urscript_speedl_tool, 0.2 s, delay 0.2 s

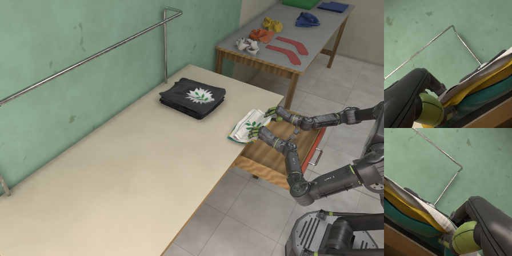R 475 1120 1489, -73 57 39, -50 -82 27, 3, tips 16 34 125, 21 53 126, 3 51 126, -13 49 123, -28 49 109. L 366 1119 1328, -65 56 51, 44 83 -35, 3, tips 17 -34 125, 21 -53 126, 8 -52 126, -13 -49 122, -28 -49 109. Base. Camera 1968, 2 63 77, 100 -3 0

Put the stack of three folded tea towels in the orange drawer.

speedl(in_tool([-0.001, 0.064, -0.048, 0.16, 0.00, 0.01]), a=5) # right
rq_move(255) # right
set_thumb([0.000, 0.000, 0.000]) # right
set_index([0.000, 0.000, 0.000]) # right
set_middle([0.000, 0.000, 0.000]) # right
set_ring([0.000, 0.000, 0.000]) # right
set_little([0.000, 0.000, 0.000]) # right
speedl(in_tool([0.001, -0.067, -0.049, -0.20, -0.02, 0.02]), a=5) # left
rq_move(255) # left
set_thumb([0.000, 0.000, 0.000]) # left
set_index([0.000, 0.000, 0.000]) # left
set_middle([0.000, 0.000, 0.000]) # left
set_ring([0.000, 0.000, 0.000]) # left
set_little([0.000, 0.000, 0.000]) # left
set_base([0.000, 0.000, 0.00])
